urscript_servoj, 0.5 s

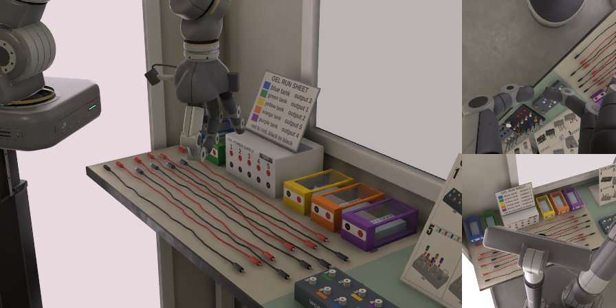R joints 1 16 -18 114 -9 59 -129, 511 -138 1140, 0 0 -100, 0 100 0, 14, tips 0 -20 158, 30 122 159, 0 18 160, -30 122 159. Torso joints 888. Base. Camera 898 -1228 1590, -28 89 -36, 96 29 -1
servoj([0.0165, 0.2864, -0.3192, 1.9852, -0.1648, 1.0378, -2.2446])
rq_move(231)
set_thumb([0.000, -0.020, 0.158])
set_index([0.030, 0.122, 0.159])
set_middle([0.000, 0.018, 0.160])
set_ring([-0.030, 0.122, 0.159])
set_torso([0.888])
set_base([0.000, 0.000, 0.0000])

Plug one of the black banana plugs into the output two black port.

servoj([0.0173, 0.2864, -0.3189, 1.9856, -0.1631, 1.0363, -2.2453])
rq_move(232)
set_thumb([0.000, -0.020, 0.157])
set_index([0.030, 0.126, 0.156])
set_ring([-0.030, 0.126, 0.156])
set_base([0.000, 0.000, 0.2737])
